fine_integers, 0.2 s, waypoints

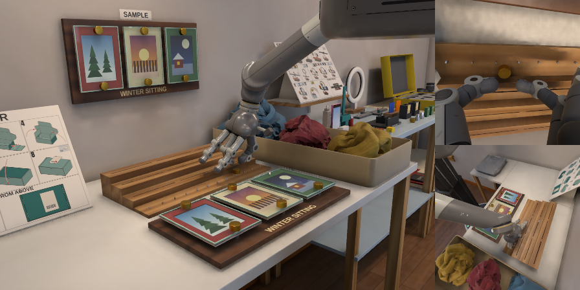R 552 -335 45, 23 8 -97, 22 97 13, 27, tips 0 -27 158, 30 118 162, 0 24 160, -30 125 157. Camera 16 666 401, 50 -83 -25, -86 -51 -3
55182,-33544,4491,3425,28969,1603,2679,0,-2656,15789,3034,11847,16242,0,2353,15974,-3034,12459,15699

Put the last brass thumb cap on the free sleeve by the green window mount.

55149,-33584,4125,3420,28969,1599,2568,0,-2620,15707,3034,12348,15791,0,2322,15937,-3034,12512,15711
